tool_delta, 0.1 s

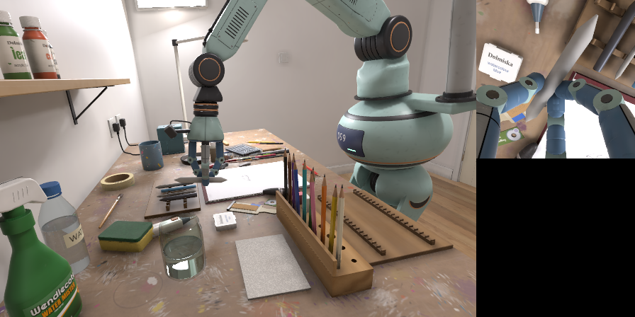R -98 238 617, -10 99 -13, -10 12 99, 8, tips 0 -21 150, 6 4 146, -6 4 146. Base. Camera 328, -2 30 95, 100 7 0

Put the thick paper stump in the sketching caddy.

R449489478508513509492t500509497i493494495m507494495 B500500500
